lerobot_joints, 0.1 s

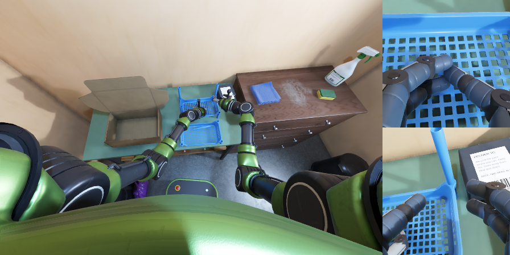R joints 4 8 86 65 -65 43, 682 -141 923, 81 20 -55, 17 -98 -10, 42, tips 0 -30 146, 12 29 147, -12 29 147. L joints -21 14 63 48 -29 62, 673 -10 805, 75 3 -66, 3 -100 0, 0, tips 0 6 144, 12 -2 146, -12 -2 143. Torso joints 677. Base. Camera 92 4 1662, 44 3 -90, 7 -100 0
{"right_j1.pos": 4.5, "right_j2.pos": 8.0, "right_j3.pos": 85.9, "right_j4.pos": 64.9, "right_j5.pos": -64.8, "right_j6.pos": 42.6, "right_grip.pos": 33, "right_thumb_x.pos": 0.0, "right_thumb_y.pos": -30.3, "right_thumb_z.pos": 146.1, "right_index_x.pos": 11.5, "right_index_y.pos": 29.1, "right_index_z.pos": 146.9, "right_middle_x.pos": -11.5, "right_middle_y.pos": 28.7, "right_middle_z.pos": 146.8, "left_j1.pos": -21.4, "left_j2.pos": 14.2, "left_j3.pos": 63.1, "left_j4.pos": 48.4, "left_j5.pos": -29.0, "left_j6.pos": 61.8, "left_grip.pos": 0, "left_thumb_x.pos": 0.0, "left_thumb_y.pos": 6.1, "left_thumb_z.pos": 143.8, "left_index_x.pos": 11.5, "left_index_y.pos": -2.4, "left_index_z.pos": 146.1, "left_middle_x.pos": -11.5, "left_middle_y.pos": -2.1, "left_middle_z.pos": 142.6, "t1.pos": 676.9, "forward.pos": 0.0, "left.pos": 0.0, "turn_left.pos": 0.0}

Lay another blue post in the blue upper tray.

{"right_j1.pos": 3.3, "right_j2.pos": 19.1, "right_j3.pos": 67.1, "right_j4.pos": 68.1, "right_j5.pos": -62.5, "right_j6.pos": 26.3, "right_grip.pos": 27, "right_thumb_x.pos": 0.0, "right_thumb_y.pos": -24.3, "right_thumb_z.pos": 146.1, "right_index_x.pos": 11.5, "right_index_y.pos": 23.1, "right_index_z.pos": 146.9, "right_middle_x.pos": -11.5, "right_middle_y.pos": 23.7, "right_middle_z.pos": 146.9, "left_j1.pos": -21.4, "left_j2.pos": 14.3, "left_j3.pos": 61.7, "left_j4.pos": 49.4, "left_j5.pos": -28.8, "left_j6.pos": 60.8, "left_grip.pos": 0, "left_thumb_x.pos": 0.0, "left_thumb_y.pos": 5.8, "left_thumb_z.pos": 143.2, "left_index_x.pos": 11.5, "left_index_y.pos": -1.8, "left_index_z.pos": 145.5, "left_middle_x.pos": -11.5, "left_middle_y.pos": -6.1, "left_middle_z.pos": 146.0, "t1.pos": 676.3, "forward.pos": 0.1, "left.pos": 0.0, "turn_left.pos": 0.0}
